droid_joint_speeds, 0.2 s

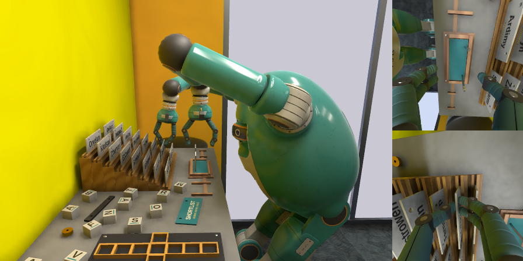R joints 102 80 -68 129 87 -84 -103, 442 -208 77, 17 -1 -99, -98 5 -17, 0, tips 0 -9 146, 12 8 147, -12 8 147. L joints 141 31 -88 118 -69 71 109, 294 -67 114, 0 1 -100, 100 -5 0, 75, tips 0 47 145, 12 -45 147, -12 -45 147. Torso joints 385. Base. Camera 367 946 414, -5 -97 -24, -100 6 -1

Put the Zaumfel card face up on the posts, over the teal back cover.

[0.00, 0.00, 0.00, 0.00, 0.00, 0.00, 0.00, 1.00, 0.000, 0.021, -0.014, 0.000, -0.017, -0.010, 0.000, -0.017, -0.010, 0.00, 0.00, 0.00, 0.00, 0.00, 0.00, 0.00, 0.40, 0.000, 0.000, 0.000, 0.000, 0.000, 0.000, 0.000, 0.000, 0.000, 0.000, 0.000, 0.000, 0.00]
